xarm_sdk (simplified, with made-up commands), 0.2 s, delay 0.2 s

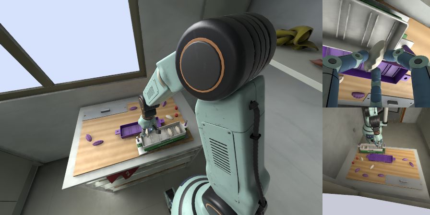R 383 163 956, 3 14 -99, 12 98 14, 28, tips 0 -23 146, 19 11 146, -19 10 146. Base. Camera 44 185 1552, 62 -21 -76, -32 -95 0
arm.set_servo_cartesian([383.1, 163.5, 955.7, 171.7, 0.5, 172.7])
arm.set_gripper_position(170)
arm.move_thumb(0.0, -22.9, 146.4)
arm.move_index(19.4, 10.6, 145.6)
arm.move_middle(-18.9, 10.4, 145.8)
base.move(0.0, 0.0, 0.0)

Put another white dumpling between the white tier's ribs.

arm.set_servo_cartesian([358.6, 172.8, 931.9, 171.0, 1.9, 180.5])
arm.set_gripper_position(83)
arm.move_thumb(0.0, -16.2, 144.0)
arm.move_index(19.1, 7.1, 144.8)
arm.move_middle(-17.5, 6.3, 144.7)
base.move(0.0, 0.1, 0.0)
